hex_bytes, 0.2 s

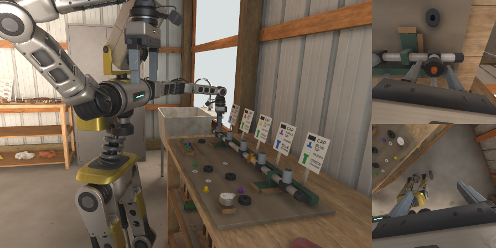R -101 31 619, 0 100 0, -20 0 -98, 110. L 221 364 1546, 0 100 0, -1 0 100, 57. Base. Camera 499, 1 23 97, 100 -2 0

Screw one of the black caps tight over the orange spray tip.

8008008008008008000008008008008008008009C1800800800
